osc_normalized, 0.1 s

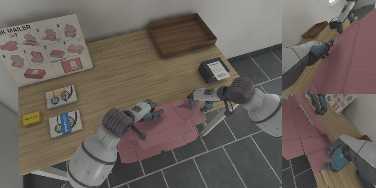R 608 -286 825, -5 -4 -100, 78 62 -6, 31, tips 21 32 153, 30 83 154, 6 84 154. L 615 3 852, -7 -13 -99, -69 72 -4, 0, tips 83 -118 98, 33 -101 130, 7 -105 137. Base. Camera 329 132 1658, 47 -17 -87, -33 -94 1

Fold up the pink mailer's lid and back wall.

[0.000, 0.000, 0.000, 0.000, 0.000, 0.000, 0.38, 0.000, 0.000, 0.000, 0.000, 0.000, 0.000, 0.000, 0.000, 0.000, 0.003, 0.001, -0.038, -0.011, -0.025, 0.010, 1.00, 0.000, 0.000, 0.000, 0.000, 0.000, 0.000, 0.000, 0.000, 0.000, 0.000, 0.000, 0.000]
